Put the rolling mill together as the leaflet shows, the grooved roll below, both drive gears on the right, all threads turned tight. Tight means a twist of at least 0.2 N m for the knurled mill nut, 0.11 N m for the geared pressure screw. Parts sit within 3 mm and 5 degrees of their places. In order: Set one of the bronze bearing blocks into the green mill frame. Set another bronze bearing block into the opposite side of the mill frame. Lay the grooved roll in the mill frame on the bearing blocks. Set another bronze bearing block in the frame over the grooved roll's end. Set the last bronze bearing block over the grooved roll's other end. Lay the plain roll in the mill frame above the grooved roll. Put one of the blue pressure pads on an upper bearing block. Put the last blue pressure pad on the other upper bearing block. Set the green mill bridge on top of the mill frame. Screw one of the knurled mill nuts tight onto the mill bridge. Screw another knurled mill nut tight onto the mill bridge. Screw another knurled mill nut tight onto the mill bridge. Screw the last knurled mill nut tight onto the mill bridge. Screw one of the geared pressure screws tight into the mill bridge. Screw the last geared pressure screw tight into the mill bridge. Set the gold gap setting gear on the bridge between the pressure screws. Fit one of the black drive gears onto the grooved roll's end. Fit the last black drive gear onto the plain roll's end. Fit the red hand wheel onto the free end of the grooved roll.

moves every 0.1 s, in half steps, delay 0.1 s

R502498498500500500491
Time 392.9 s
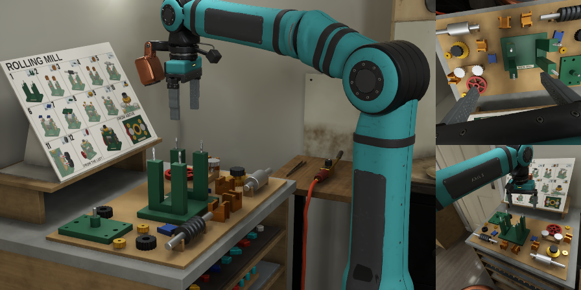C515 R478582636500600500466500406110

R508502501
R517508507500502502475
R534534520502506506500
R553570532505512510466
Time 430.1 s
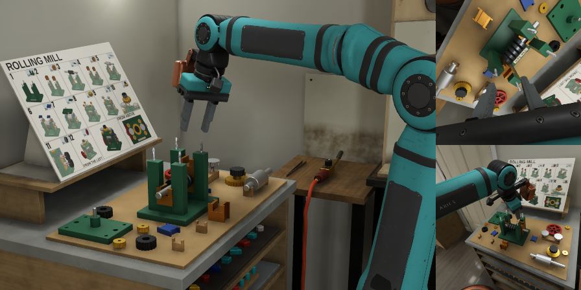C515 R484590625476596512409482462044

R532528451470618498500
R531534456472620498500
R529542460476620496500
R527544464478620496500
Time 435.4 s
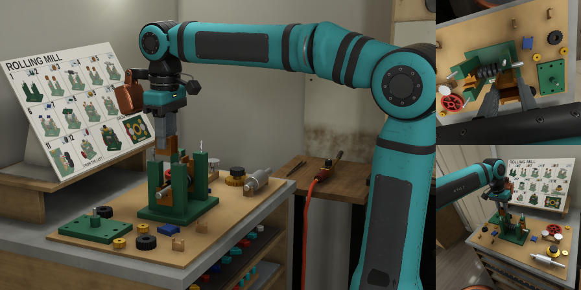C515 R468596608500600500455500411031

R502500498500500500500
hold
hold
R502502500
R502508500
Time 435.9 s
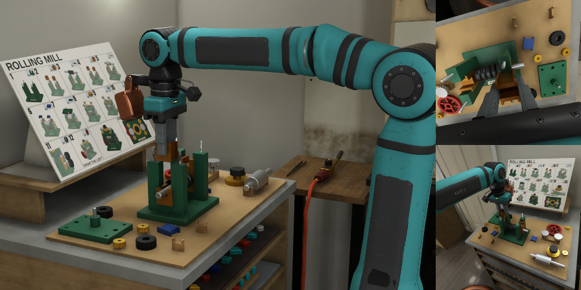C515 R468598608500600500456500410031

R502512500
R502512498
R502506498
hold
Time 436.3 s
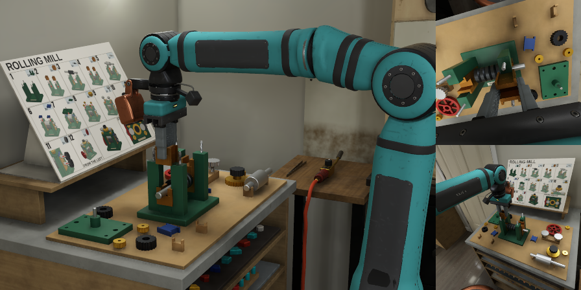C515 R468601608500600500456500410031

hold
hold
R502510500
R502524500
R502544498
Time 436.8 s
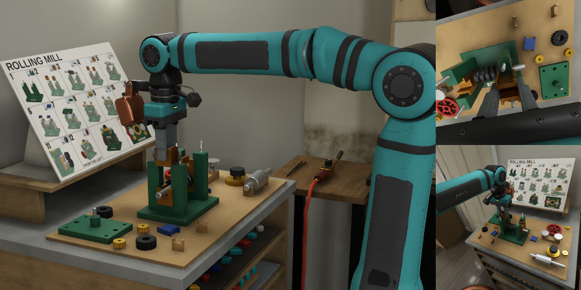C515 R468602608500600500456500410031

R500556498
R502552498
R502538500
R502522500
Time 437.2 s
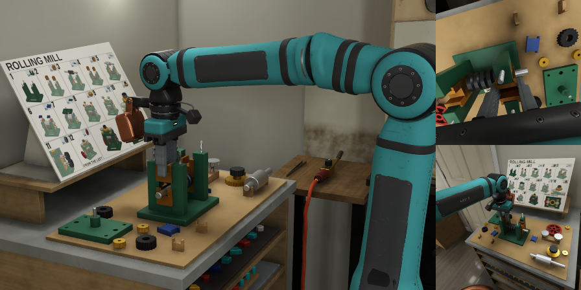C515 R468611608500600500456500410031

R502512498
R502506498
hold
hold
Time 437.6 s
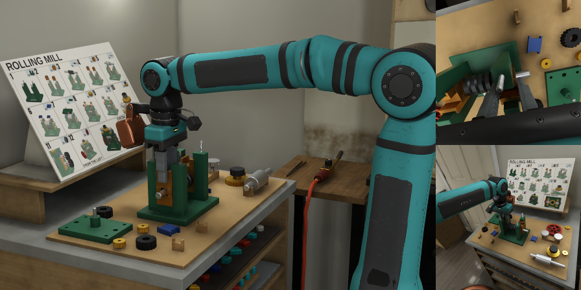C515 R468614608500600500455500410031

R502500500500500500510
hold
hold
R500498498
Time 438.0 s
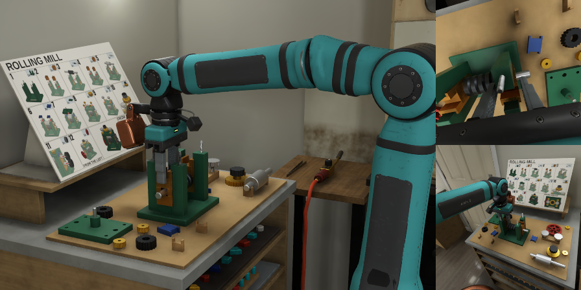C515 R468614608500600500456500410041

R500488498
R502474498
R502452498
R502430498
R506412504500506500503
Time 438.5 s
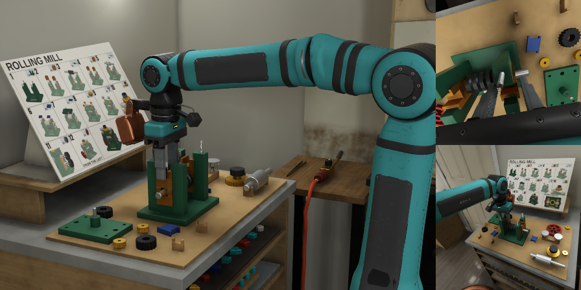C515 R468610608500600500455500410041

R517398513500518500500
R541404533500536500505
R571420561500556500500
R596452583500572500503
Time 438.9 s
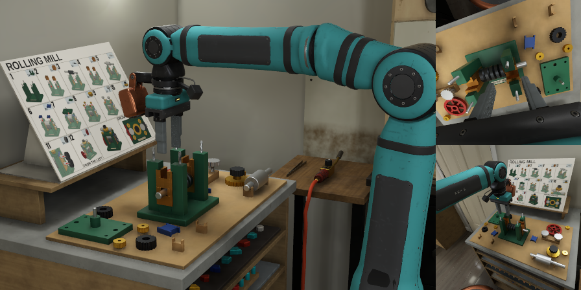C515 R471595610500600500448500415047

R612480598500586500500
R616508602500594500503
R618528602500600498500
R616544600500600498500
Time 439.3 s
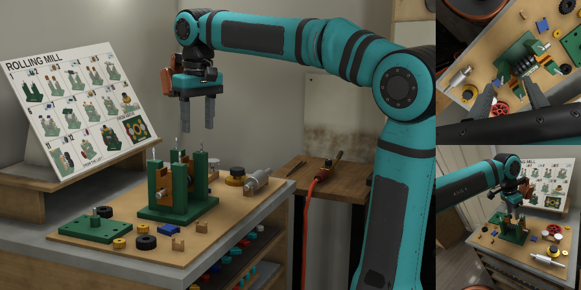C515 R488590626499600500414499449053

R614558598502600498500
R607572594502594498500
R601586589502588498500
R588598576502572498503
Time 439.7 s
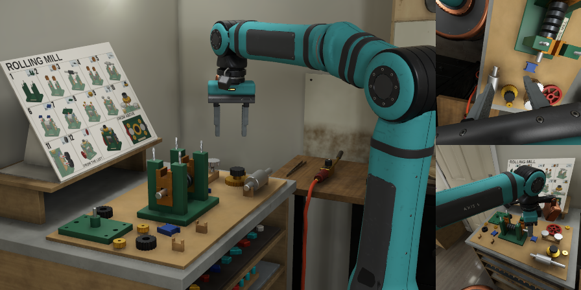C515 R507599643499600499400499506053

R573608561502554498500
R553600542502534498500
R532582524
R515552509
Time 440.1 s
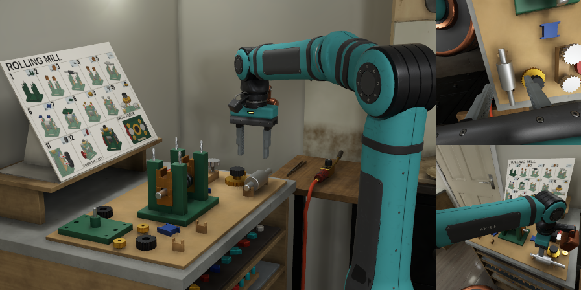C515 R521616655499600500409500541056

R504526500
R502508498500500500500
hold
hold
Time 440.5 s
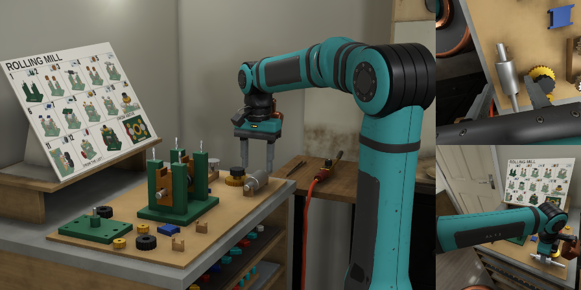C515 R522623656500600500410500543056

hold
R502508496
R502522496502502500500
R502538496
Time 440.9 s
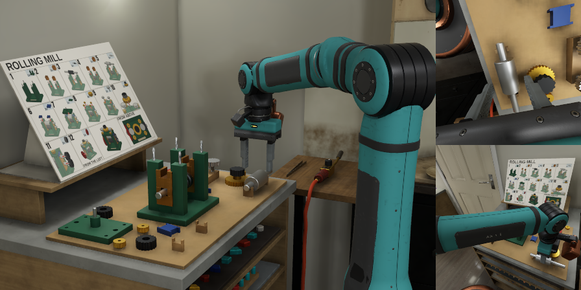C515 R522624656500600500410500544056

R500546498
R500542498
R500528498
R502514498
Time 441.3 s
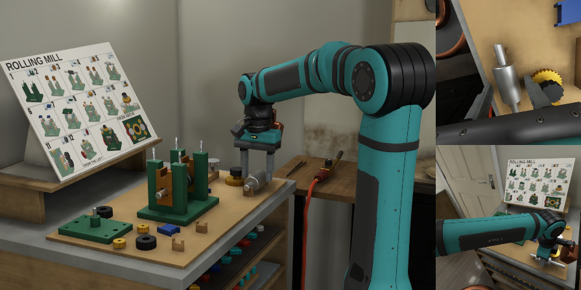C515 R522631656500600500410500544056

R502504498500500500460
R502498498500500500460
R502496498500500500460
R502496498500500500460
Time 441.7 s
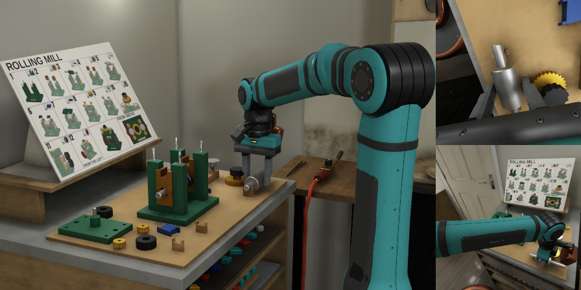C515 R522633656500600500410500544040

R502494498
R502480498
R502460498500498500500
R500432498500494500500
R500410496500484500500
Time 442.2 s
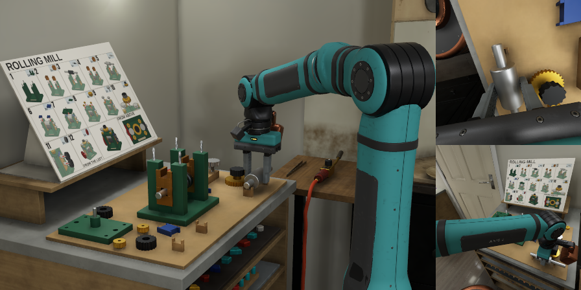C515 R522630656500600500410500544040

R493386492500456500500
R489378487500426500500
R476380480500398500500
R468394472500386500500
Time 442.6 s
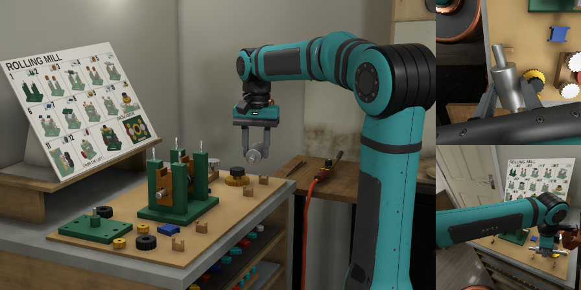C515 R521612655500600500401500516040

R459408467500380502500
R455420461500378502500
R451432458500378502500
R444442454500376500500
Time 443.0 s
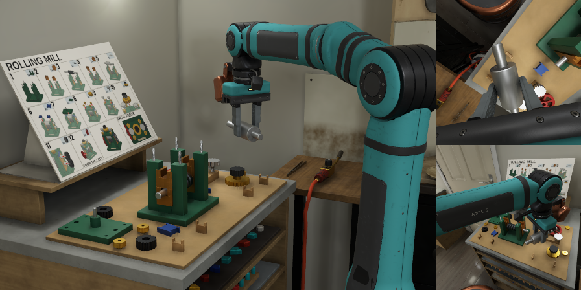C515 R514598649500600500416500446040

R442452452500378500500
R438458450500376500500
R438466448500378502500
R434472447498378500500
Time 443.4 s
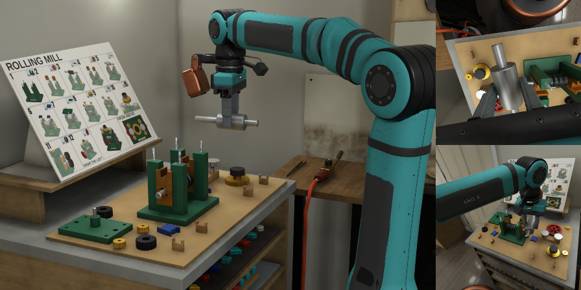C515 R503590642501600501474501403040

R430478443498378500500
R425484441498376500500
R419496436500376502500
R415506432500382502500
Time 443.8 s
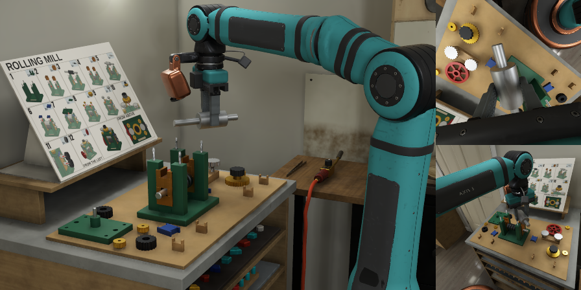C515 R491588632501600500547500412040

R417522432500400500500
R423534438498424500500
R445550456498456500500
R466558472
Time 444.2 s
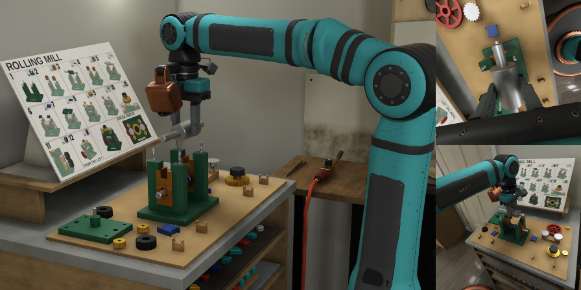C515 R477592621500600500587500451040

R487556487
R497544492
R502524496
hold
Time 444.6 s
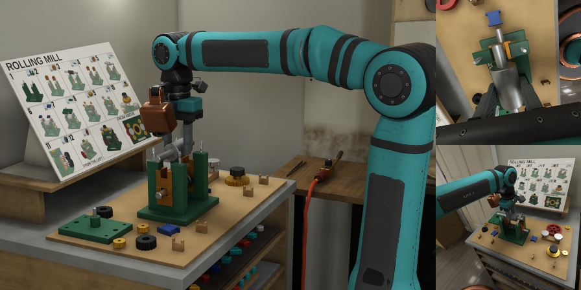C515 R474603619500600500589500455040

hold
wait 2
R500496498
R500500498
R500506496
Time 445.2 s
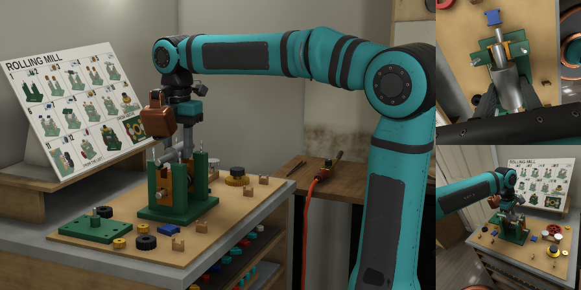C515 R474604619500600500589500455040

R502506496
R502508498
R502506498
R502506498
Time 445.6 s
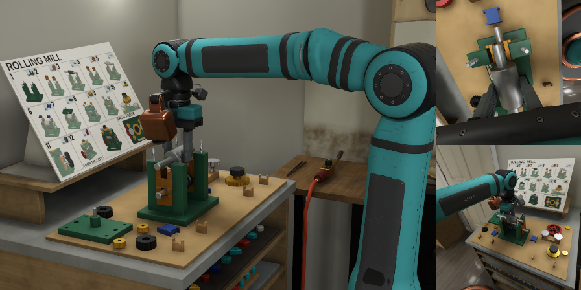C515 R474606619500600500589500455040

R502506498
R502506498
R500506500
R500506498
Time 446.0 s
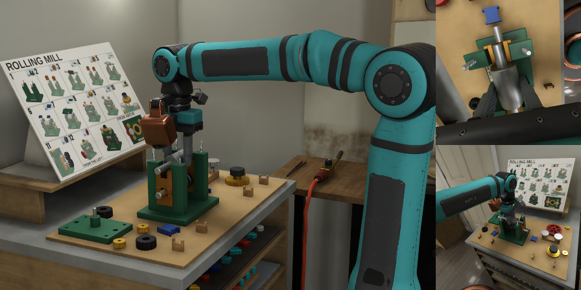C515 R474609619500600500589500455040

R502508498
R502508498
R502508498
R502506498
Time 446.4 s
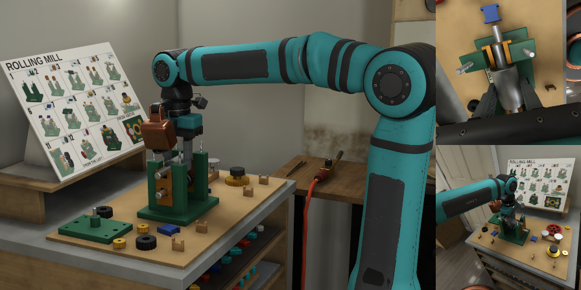C515 R474612619500600500589500455040

R502504498
hold
hold
R502492498
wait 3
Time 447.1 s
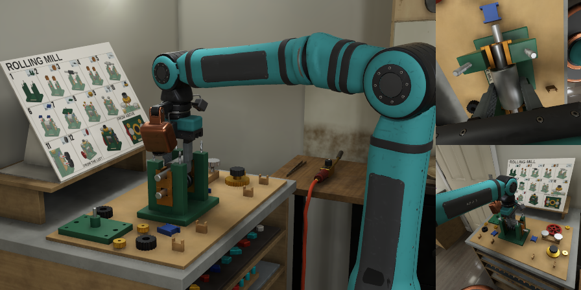C515 R474613619500600500589500455040

R502498498500500500512
hold
hold
R500500500
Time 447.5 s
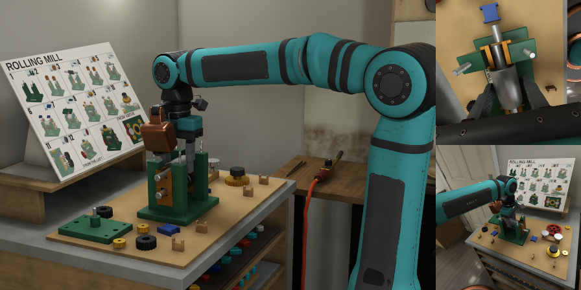C515 R474612619500600500589500455052

R500498500
R502488500
R502472498
R502444498502504502500
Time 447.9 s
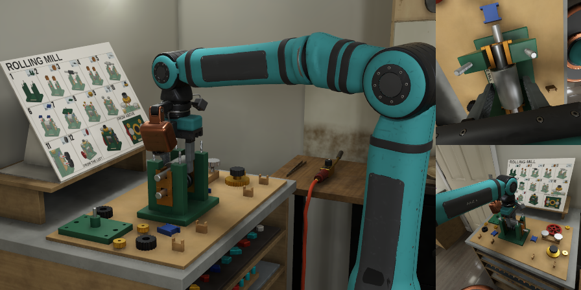C515 R474612619500600500589500455052

R500418496502512504496
R501388488505536510500
R500370474509562515496
R500382446512584523500
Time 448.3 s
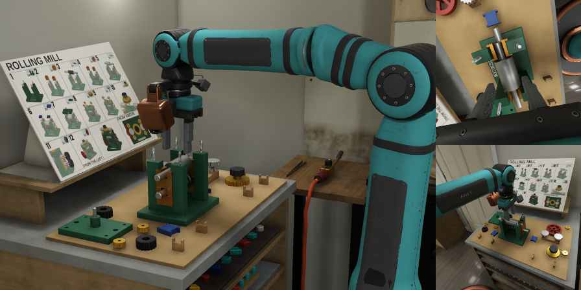C515 R473597618497600502583503445045

R500414420510594527497
R501472402506598532500
R500520398503598536500
R501562406499598538497
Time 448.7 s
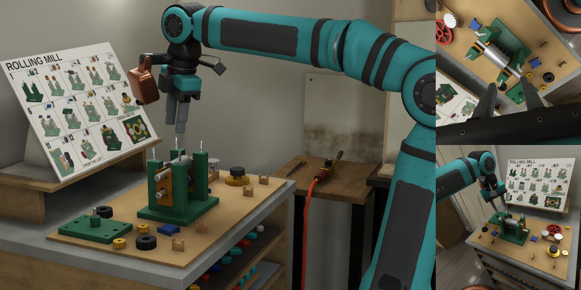C515 R473586603483598514532519407042

R500584420497598540500
R499600432493596543500
R500614444491592545500
R500624450489586547500
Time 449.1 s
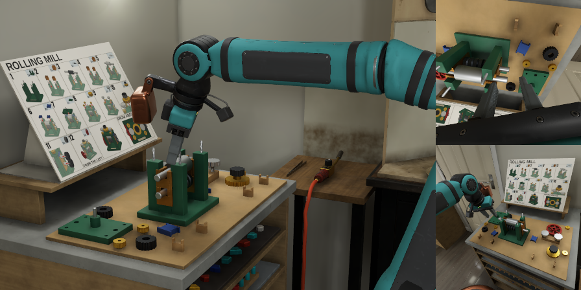C515 R473599591473593524478518404039

R501632462489572541500
R500634472489556535500
R501614484492534521500
R501584492495518510500
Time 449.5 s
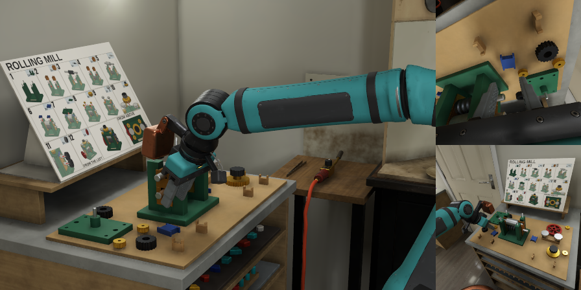C515 R472622585463587532438503421039

R502546496
hold
hold
hold
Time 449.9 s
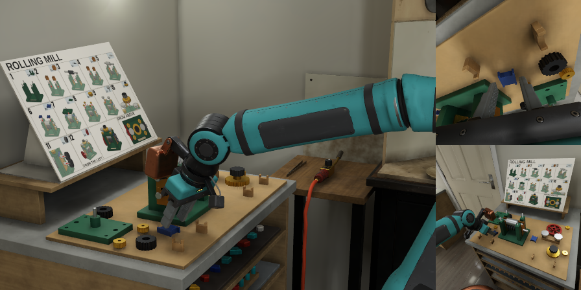C515 R472630584462587532435500424039

hold
hold
hold
R502500502
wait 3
R502510500502498500500
R502522500
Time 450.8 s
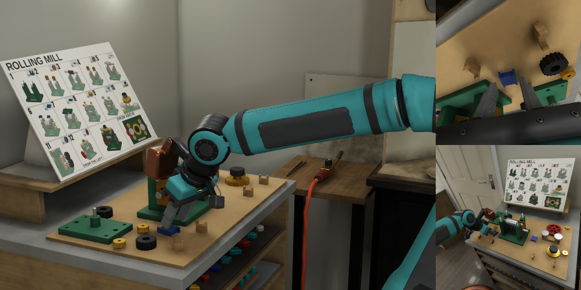C515 R472630584462587532435500424039

R502528500
R500522500
R500512500
R502506500500500502461
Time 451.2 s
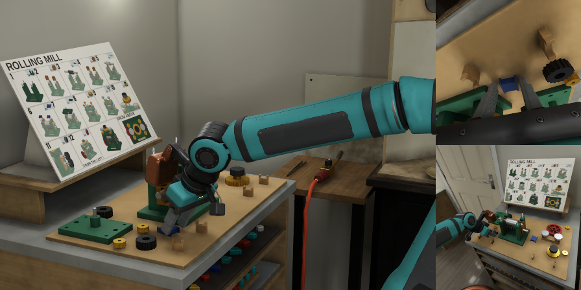C515 R472635585462587533435501424039

hold
hold
hold
R502496498
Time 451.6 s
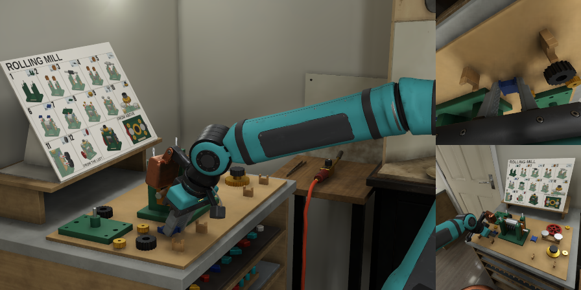C515 R472635585461586533435500424031

R502484498
R500464498
R500436500500498500500
R500410502500494500500
R500382506500488500500
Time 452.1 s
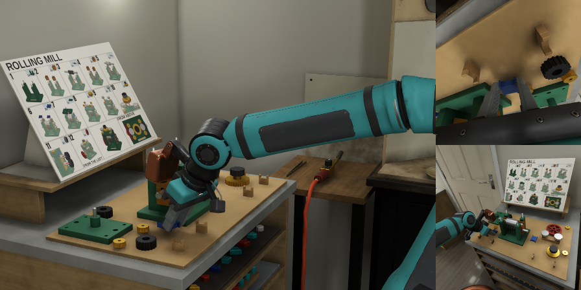C515 R472631584462586533435500424031

R501362514500482500500
R500352528500478500500
R499354544500476500500
R495370571500476500500
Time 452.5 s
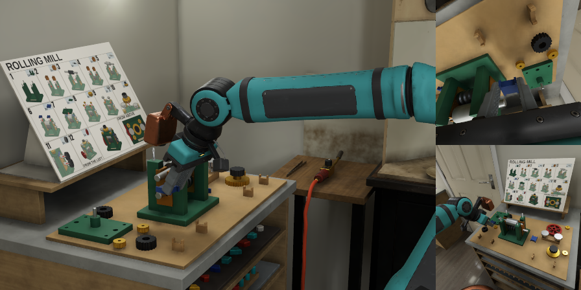C515 R472609587459587529443500418031

R495396591500478500500
R495444595500486500500
R498490580502492500500
R500530550
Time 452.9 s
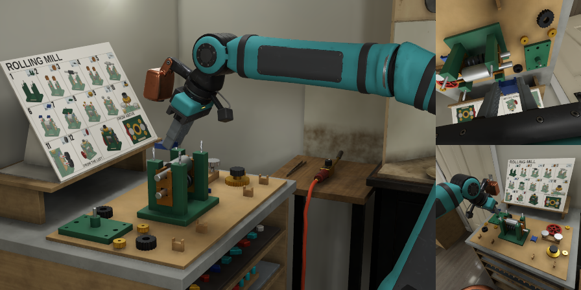C515 R471590602456587522455500411031

R502546522
R502548504500500502500
R502542498
R502526500
